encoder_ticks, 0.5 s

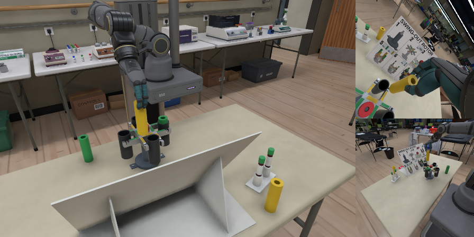R joints 95 60 90 96 -66 51 10, 491 -261 272, 0 -1 -100, 99 -14 0, 25, tips 12 19 104, 18 56 105, 3 57 105. Torso joints 563. Base. Camera 1035 -455 542, -75 43 -49, 50 86 -1
3131,2729,3075,3136,1295,2624,2160,25,12,19,104,18,56,105,3,57,105,563,0,0,2048

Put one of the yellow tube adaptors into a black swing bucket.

3129,2702,3053,3205,1275,2575,2232,10,15,36,100,17,45,102,3,51,103,563,0,0,2048
